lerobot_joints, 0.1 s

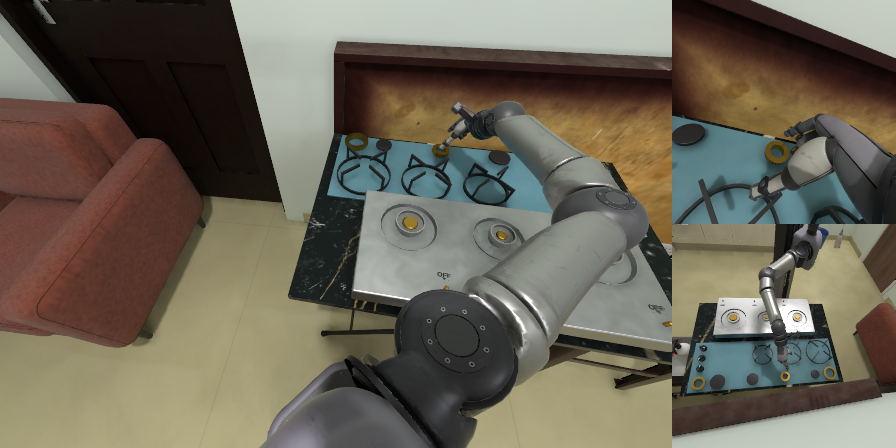R joints 80 102 90 66 -84 -35 43, 384 -690 827, 47 18 -86, 35 -94 0, 53, tips 13 -6 104, 12 84 105, 5 36 62, -8 34 55. Torso joints 637. Base. Head -40 55. Camera 105 -49 1299, 44 -37 -82, -64 -77 0
{"j1.pos": 79.8, "j2.pos": 102.0, "j3.pos": 89.6, "j4.pos": 66.5, "j5.pos": -83.5, "j6.pos": -34.8, "j7.pos": 43.2, "grip.pos": 66, "thumb_x.pos": 12.8, "thumb_y.pos": -5.8, "thumb_z.pos": 104.4, "index_x.pos": 12.2, "index_y.pos": 83.7, "index_z.pos": 105.5, "middle_x.pos": 5.2, "middle_y.pos": 36.3, "middle_z.pos": 62.1, "ring_x.pos": -8.4, "ring_y.pos": 33.6, "ring_z.pos": 55.1, "t1.pos": 637.0, "forward.pos": 0.0, "left.pos": 0.0, "turn_left.pos": 0.0, "pan.pos": -40.0, "tilt.pos": 55.0}

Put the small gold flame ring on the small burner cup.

{"j1.pos": 77.9, "j2.pos": 91.4, "j3.pos": 86.7, "j4.pos": 50.4, "j5.pos": -84.1, "j6.pos": -32.0, "j7.pos": 50.3, "grip.pos": 66, "thumb_x.pos": 12.9, "thumb_y.pos": -5.7, "thumb_z.pos": 104.5, "index_x.pos": 12.2, "index_y.pos": 84.4, "index_z.pos": 105.6, "middle_x.pos": 5.2, "middle_y.pos": 36.3, "middle_z.pos": 62.2, "ring_x.pos": -8.2, "ring_y.pos": 33.8, "ring_z.pos": 55.1, "t1.pos": 637.0, "forward.pos": -0.1, "left.pos": -0.1, "turn_left.pos": 0.0, "pan.pos": -39.9, "tilt.pos": 55.0}
